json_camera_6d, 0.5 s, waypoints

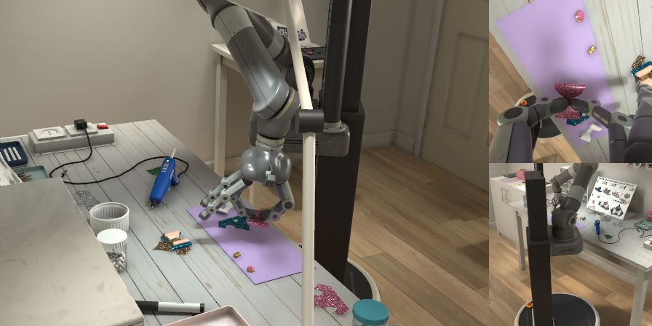R 27 125 1426, -15 91 39, -99 -13 -7, 5, tips 0 -17 158, 30 118 162, 0 11 160, -30 118 162. Base. Camera 1478, 4 -92 -39
{"arm": {"position": [0.027, 0.125, 1.426], "rotation": [0.013, 0.394, -0.919, -0.989, -0.133, -0.071], "gripper": 0.005, "thumb": [0.000, -0.017, 0.158], "index": [0.030, 0.118, 0.162], "middle": [0.000, 0.011, 0.160], "ring": [-0.030, 0.118, 0.162]}, "base": [0.000, 0.000, 0.000]}

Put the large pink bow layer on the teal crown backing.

{"arm": {"position": [-0.004, 0.099, 1.467], "rotation": [-0.595, 0.297, -0.747, -0.785, -0.416, 0.460], "gripper": 0.002, "thumb": [0.000, -0.016, 0.158], "index": [0.030, 0.118, 0.162], "middle": [0.000, 0.009, 0.159], "ring": [-0.030, 0.118, 0.162]}, "base": [0.000, 0.000, 0.000]}
